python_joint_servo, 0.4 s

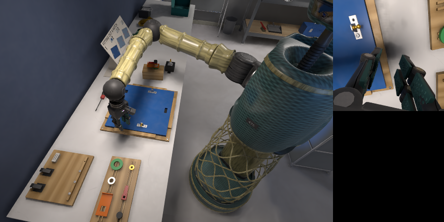R joints 103 70 76 112 -86 -87 -65, 662 -404 126, 0 0 -100, 96 29 0, 36. Torso joints 676. Base. Camera 828 136 873, -41 -49 -77, -81 59 5
arm.servo_j([1.793, 1.215, 1.332, 1.958, -1.508, -1.515, -1.132])
arm.gripper.move(0.036)
torso.move(0.676)
base.move(0.000, 0.000, 0.000)

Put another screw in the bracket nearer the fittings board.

arm.servo_j([1.758, 1.004, 1.346, 1.698, -1.478, -1.488, -1.397])
torso.move(0.675)
